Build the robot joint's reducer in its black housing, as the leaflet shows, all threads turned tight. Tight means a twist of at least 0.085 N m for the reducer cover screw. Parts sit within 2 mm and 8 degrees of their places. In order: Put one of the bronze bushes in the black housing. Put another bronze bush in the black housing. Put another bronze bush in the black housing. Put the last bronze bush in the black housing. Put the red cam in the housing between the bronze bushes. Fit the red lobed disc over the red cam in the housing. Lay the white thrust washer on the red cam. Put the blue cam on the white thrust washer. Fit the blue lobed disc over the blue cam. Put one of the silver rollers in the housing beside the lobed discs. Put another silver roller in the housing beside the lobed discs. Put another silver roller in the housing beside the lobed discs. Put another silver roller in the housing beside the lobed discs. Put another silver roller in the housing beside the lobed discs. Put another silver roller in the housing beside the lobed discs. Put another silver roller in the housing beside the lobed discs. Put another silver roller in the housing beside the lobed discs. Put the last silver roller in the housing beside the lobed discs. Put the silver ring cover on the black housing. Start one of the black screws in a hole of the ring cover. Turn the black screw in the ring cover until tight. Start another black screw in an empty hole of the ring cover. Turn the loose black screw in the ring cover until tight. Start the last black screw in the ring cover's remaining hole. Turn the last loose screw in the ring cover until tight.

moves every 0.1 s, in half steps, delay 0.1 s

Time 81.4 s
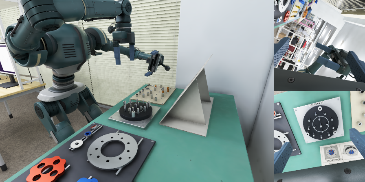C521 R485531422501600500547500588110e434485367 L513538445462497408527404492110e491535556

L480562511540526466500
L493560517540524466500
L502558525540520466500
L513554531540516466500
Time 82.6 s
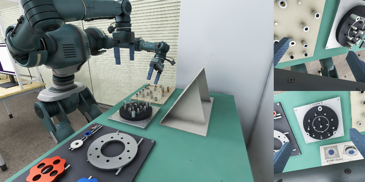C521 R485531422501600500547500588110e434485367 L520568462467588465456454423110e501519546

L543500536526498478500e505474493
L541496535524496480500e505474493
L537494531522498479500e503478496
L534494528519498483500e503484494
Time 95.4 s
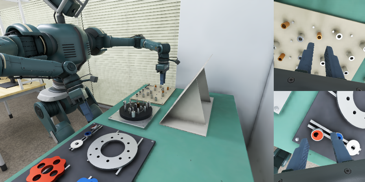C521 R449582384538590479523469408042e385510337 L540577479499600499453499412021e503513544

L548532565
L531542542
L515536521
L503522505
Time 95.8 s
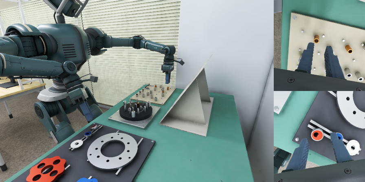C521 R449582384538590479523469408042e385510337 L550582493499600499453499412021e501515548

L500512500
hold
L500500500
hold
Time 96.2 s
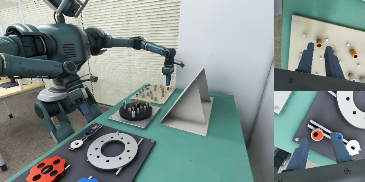C521 R449581384538590479523469408042e385510337 L551585494499600500453499412021e501516548

L500506500
L500516500
L498526500
L498530500
L500524500
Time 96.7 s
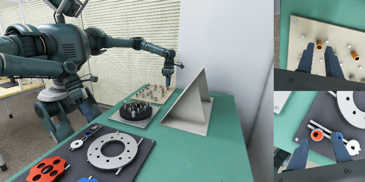C521 R449581384538590479523469408042e385510337 L550588494499600500453499412021e501517548

L500512500
hold
hold
L500500500500500500478
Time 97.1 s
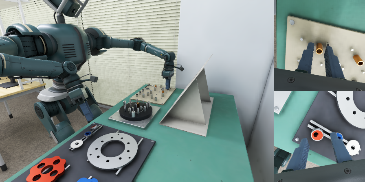C521 R449581384538590479523469408042e385510337 L550591494499600500453499412021e501518547

hold
hold
hold
hold
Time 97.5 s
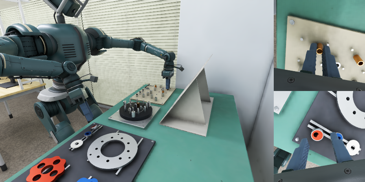C521 R449582384538590479523469408042e385510337 L550591494499600500453499412012e501518547

hold
L500478500
L498454498
L492428486
L481420468
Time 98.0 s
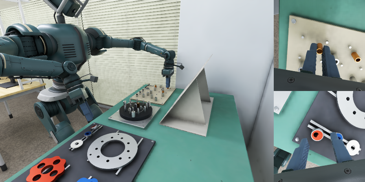C521 R449582384538590479523469408042e385510337 L550588494500600500453499412011e501517548

L466442441
L450472416
L441494405e521494451
L440500402
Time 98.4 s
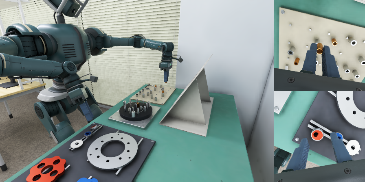C521 R449581384538590479523469408042e385510337 L543575483500600500453500412011e502513545

L440500402
L440502402
L441500405
L441500405
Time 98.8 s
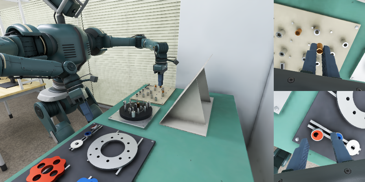C521 R449581384538590479523469408042e385511337 L531575462499600500453500412011e506513533

L442500403
L442500403
L441500405
L441500405
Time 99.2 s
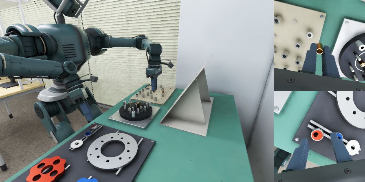C521 R449581384538590479523469408042e385511337 L520575445499600500453500412011e508514516

L441500405
L443500407e483498408
L448502416e480498417
L457506430e479502431
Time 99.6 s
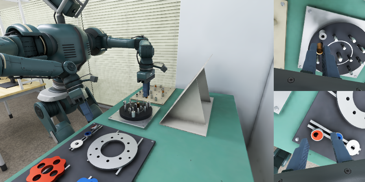C521 R449581384538590479523469408042e385510337 L508575425499600500453500412011e506515497

L473514457e485508457
L487520480
L497516493
hold
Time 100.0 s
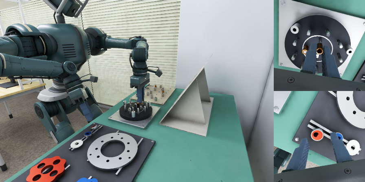C521 R449582384538590479523469408042e385510337 L500577412499600500453500412011e503516487

L500500500
hold
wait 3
L502500502
hold
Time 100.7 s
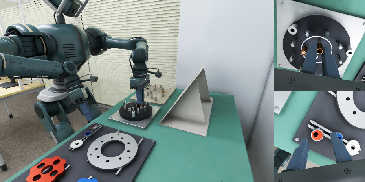C521 R449581384538590479523469408042e385510337 L500578412499600500453499412011e502516487

hold
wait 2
L500504498
L498508498
L498510500
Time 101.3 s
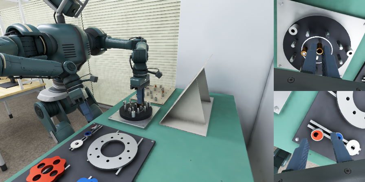C521 R449581384538590479523469408042e385510337 L500578412499600500453499412011e503517487

L500510500
L502512500
L502512500
L500512500
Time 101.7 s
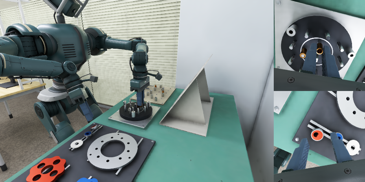C521 R449581384538590479523469408042e385510337 L500581412499600500453499412011e502518487

L500512500
L500512500
L500512500
L500512500
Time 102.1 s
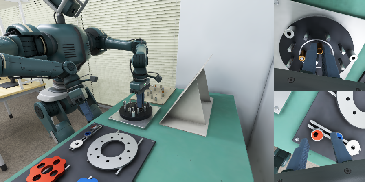C521 R449581384538590479523469408042e385510337 L500583412499600500453499412011e502519487

L500512500
L500508500
L500504500
hold
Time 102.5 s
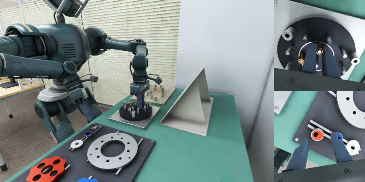C521 R449581384538590479523469408042e385510337 L500586412499600500453499412011e502520487

hold
L500500500500500500510
L500500500500500500507
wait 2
L500496500
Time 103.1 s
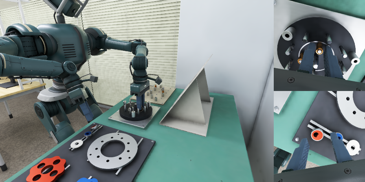C521 R449582384538590479523469408042e385510337 L500586412499600500453499412018e502520487

L500476500
L503456509
L513454541
L525466575
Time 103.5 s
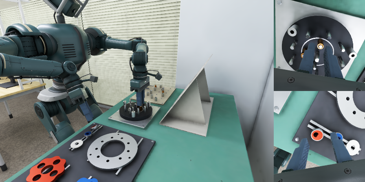C521 R449582384538590479523469408042e385510337 L500580414499600500453499412018e503518488

L534482599
L533494605
L533500605
L535502605
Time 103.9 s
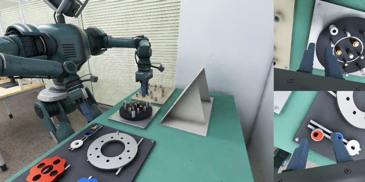C521 R449582384538590479523469408042e385510337 L506576431499600499453499412018e507515506

L534502607
L534500609
L534500607
L534500607502500500503
